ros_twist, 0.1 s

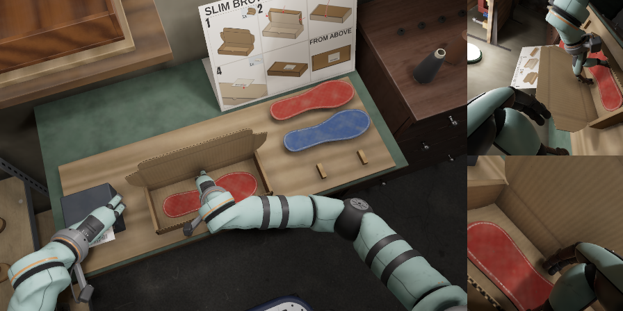R 526 57 31, 0 0 -100, 100 -3 0, 66, tips 13 0 105, 18 78 106, 3 79 106. L 503 262 214, 42 -1 -91, -43 88 -21, 43, tips 13 -11 104, 18 -67 105, 4 -67 105. Base. Camera 244 88 993, 35 -13 -93, -36 -93 0

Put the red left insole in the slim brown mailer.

right_twist: {linear: {x: -0.006, y: -0.023, z: 0.143}, angular: {x: 0.00, y: 0.00, z: 0.00}}
right_gripper: {position: 0.073}
right_thumb: {thumb_x: 0.000, thumb_y: -0.025, thumb_z: 0.000}
right_index: {index_x: 0.000, index_y: 0.024, index_z: 0.000}
right_middle: {middle_x: 0.000, middle_y: 0.024, middle_z: 0.000}
left_twist: {linear: {x: 0.000, y: 0.000, z: 0.000}, angular: {x: 0.00, y: 0.00, z: 0.00}}
left_gripper: {position: 0.043}
left_thumb: {thumb_x: 0.000, thumb_y: 0.000, thumb_z: 0.000}
left_index: {index_x: 0.000, index_y: 0.000, index_z: 0.000}
left_middle: {middle_x: 0.000, middle_y: 0.000, middle_z: 0.000}
cmd_vel: {linear: {x: 0.000, y: 0.000}, angular: {z: 0.00}}
